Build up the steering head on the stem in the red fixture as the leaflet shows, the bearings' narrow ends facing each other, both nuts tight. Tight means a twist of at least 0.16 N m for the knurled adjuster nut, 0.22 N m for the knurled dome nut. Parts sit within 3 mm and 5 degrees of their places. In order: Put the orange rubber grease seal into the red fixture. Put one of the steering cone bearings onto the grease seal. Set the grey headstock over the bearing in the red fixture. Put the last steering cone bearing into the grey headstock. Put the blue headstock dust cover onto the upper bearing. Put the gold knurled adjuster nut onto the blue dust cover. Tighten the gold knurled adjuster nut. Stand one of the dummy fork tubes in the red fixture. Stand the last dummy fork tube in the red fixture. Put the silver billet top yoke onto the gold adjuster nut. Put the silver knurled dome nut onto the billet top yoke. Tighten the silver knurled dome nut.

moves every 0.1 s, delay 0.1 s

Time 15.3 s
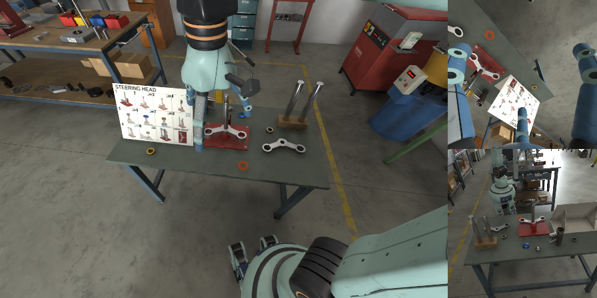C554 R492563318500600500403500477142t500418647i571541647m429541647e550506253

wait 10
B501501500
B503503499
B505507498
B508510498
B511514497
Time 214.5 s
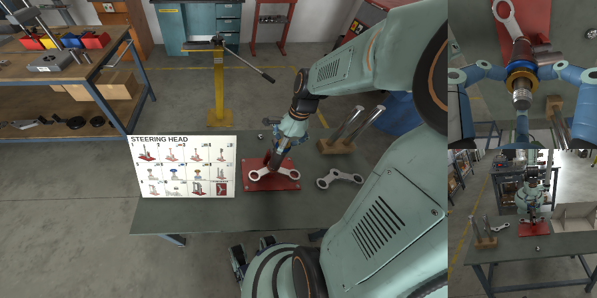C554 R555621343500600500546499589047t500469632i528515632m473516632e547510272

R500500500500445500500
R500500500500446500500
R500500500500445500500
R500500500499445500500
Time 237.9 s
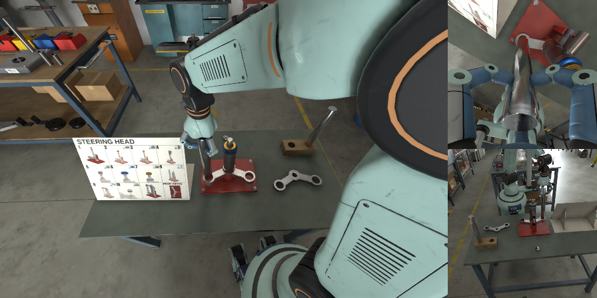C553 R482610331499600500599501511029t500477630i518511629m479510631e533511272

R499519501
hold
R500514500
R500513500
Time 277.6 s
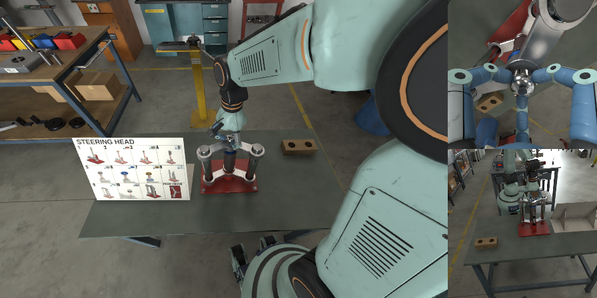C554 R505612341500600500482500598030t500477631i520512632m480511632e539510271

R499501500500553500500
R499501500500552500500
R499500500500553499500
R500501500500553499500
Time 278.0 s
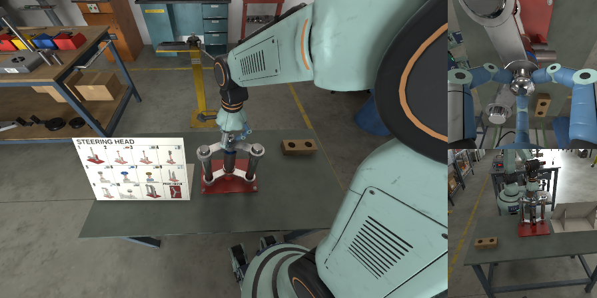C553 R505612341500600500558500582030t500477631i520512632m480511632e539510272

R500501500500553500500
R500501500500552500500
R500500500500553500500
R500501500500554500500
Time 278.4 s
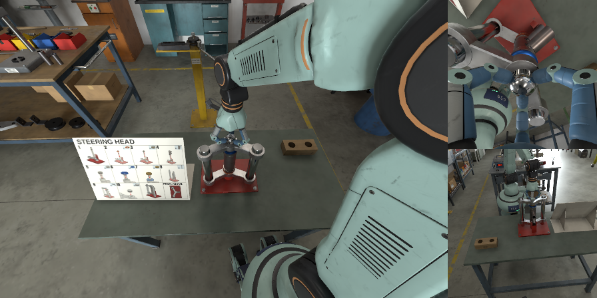C553 R505612341500600500599500517030t500477631i520512632m480511632e539510271

R500501500500554499500
R500501500500553499500
R500500500500552500500
R501500500500539500500
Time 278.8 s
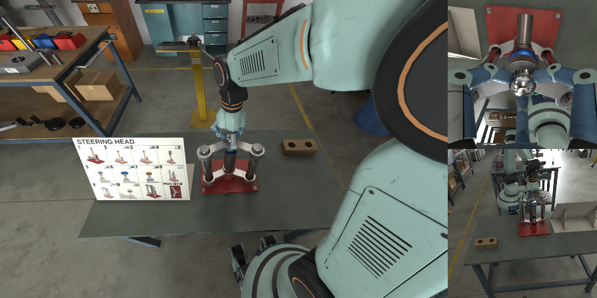C554 R505612341500600500581500441030t500477631i520512632m481511632e539510271

R501500500500518500500
hold
hold
R500501500t500504498i493496496m507497496
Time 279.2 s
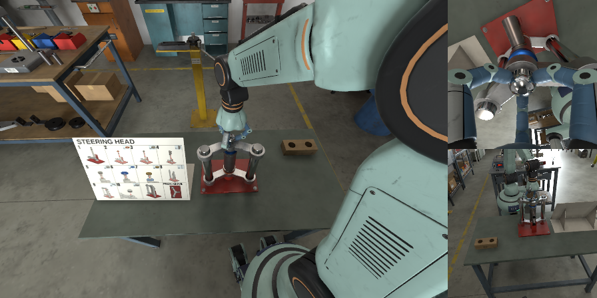C554 R505612341500600500563500422030t500477631i520512632m480511632e539510271

Rt500501499i498499499m502499499
Rt500499500i501501500m499501500
Rt500497500i503502500m497502500
Rt500495501i504503500m495503500
Rt500493501i505503500m494504500
Rt500496501m496502501
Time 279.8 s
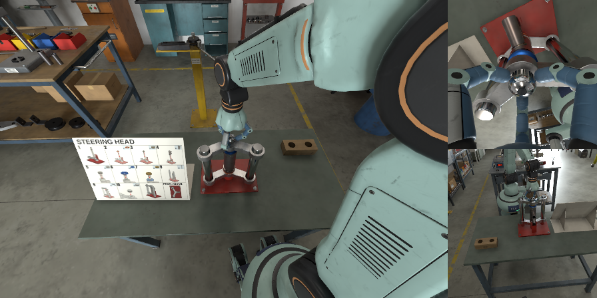C554 R505612341500600500563500423041t500471632i524514632m476514632e539510271

hold
R500500500500494500500
R500499500500473500500i500500501
R500499500500452500500
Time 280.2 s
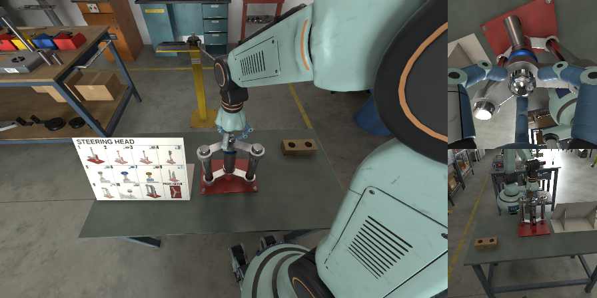C554 R505612341500600500570500428045t500470633i526516632m473515633e539510271

R500499500500442500500
R500500500500441500500
R500500500500440500500
R500500500500441501500
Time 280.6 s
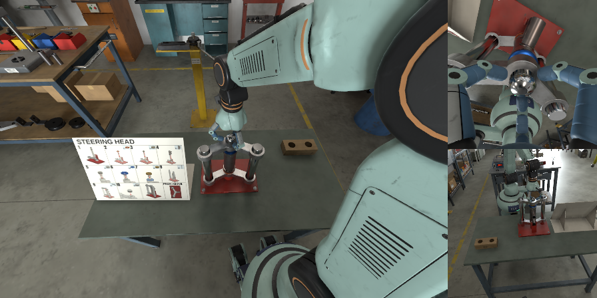C554 R505612341500600500600500505045t500470633i526516633m473515633e539510271

R500500500500440501500
R500500500500441500500
R500500500500440500500
R500500500499440500500
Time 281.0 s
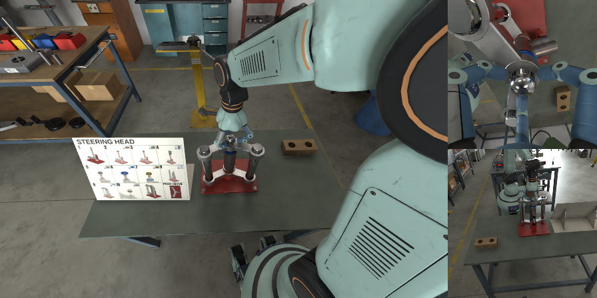C554 R505612341500600500548500588045t500470633i526516633m473515633e539510271

R500500500499440500500
R500500500500440500500
R500500500500441501500
R500500500500441500500
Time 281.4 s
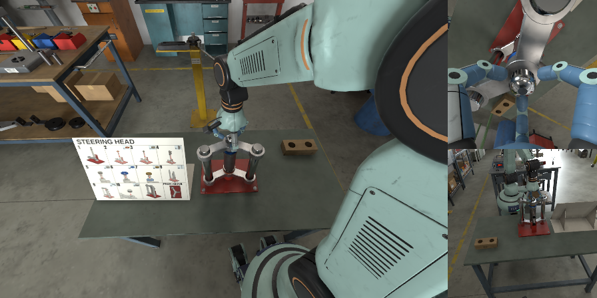C554 R505612341500600500473500596045t500470633i526516633m473515633e539510271

R500500500500440500500
R500500500500440500500
R500500500500440500500
R500500500500441500500
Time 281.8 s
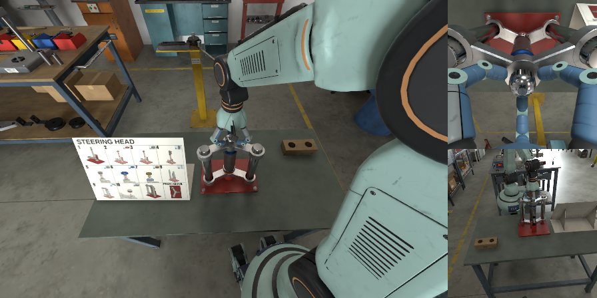C554 R505612341500600500408500538045t500470633i526516633m473515633e539510271

R500500500499440500500
R500500500499441500500
R500500500500440500500
R500500500500440501500
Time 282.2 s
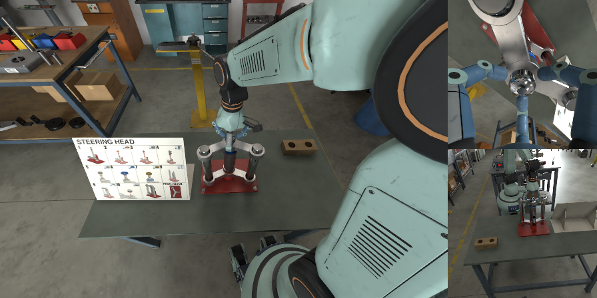C554 R505612341500600500419500442045t500470633i526516633m473515633e539510271

R500500500500441501500
R500500500500440500500t500503500i496497500m505497500
R500500500500441500500
R500500500500446500500t500506500i495497500
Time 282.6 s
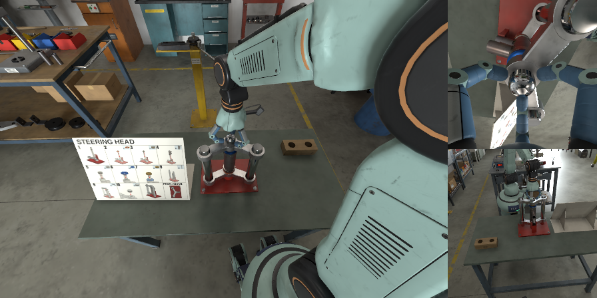C554 R505612341500600500495500400039t500472633i524514633m477513633e539510272

R500500500500468500500t500505500i495497500m505497500
R500500500500489500500t500504500i495497500m505498500
Rt500498500i498499500m505497500
Rt500501499i497498498m503498498
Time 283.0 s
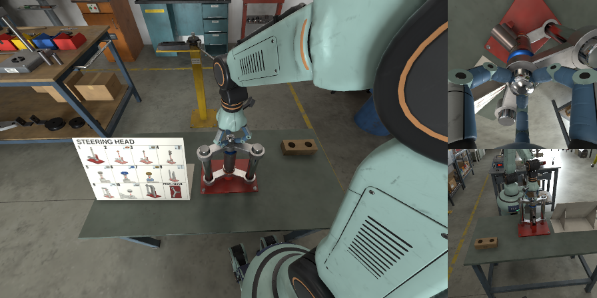C554 R505611341500600500523499403032t500475633i520512634m480511634e539510272

R500500500500506500500t500504497i493496495m507496495
R500500501500527500500t500507496i490494493m510495493
R500500501500548500500t500505498i492496495m508496495
R500500500501558500500t500504498i491496495
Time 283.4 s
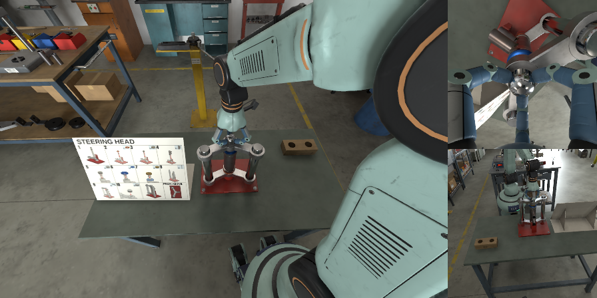C554 R505612341500600499496499400030t500476631i520511632m481511633e539510272

R500500500501559500500t500505498i490496495m508494495
R500499500500560500500t500506497i489495494m510494494
R500499500499560500500
R500500500500560500500
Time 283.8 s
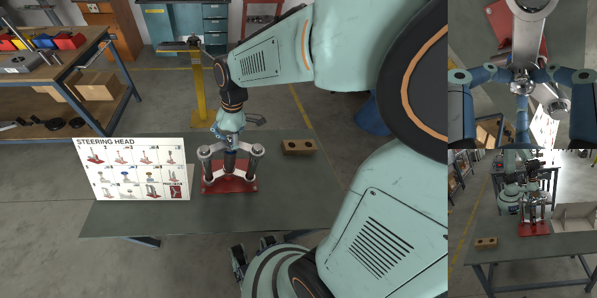C554 R504612341500600500419500441030t500476632i520511632m481511632e539510271

R501500500500559499500
R501499500500559500500
R500499500500559500500
R500499500500560500500
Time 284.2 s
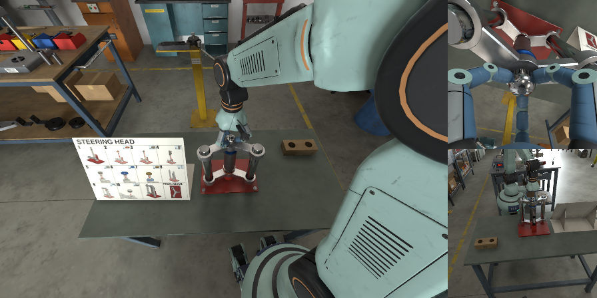C554 R505612341500600500403500526030t500476632i520511632m481511632e539510271

R500500499500559500500
R500500499500560500500
R500499499500560500500
R500499499500560500500
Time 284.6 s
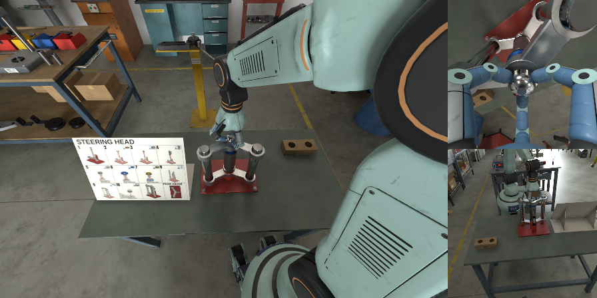C554 R504612341500600500460500592030t500476632i519511632m481511632e539510271

R500499499500559500500
R500499499500560500500
R500499499500559500500
R500499499500559500500
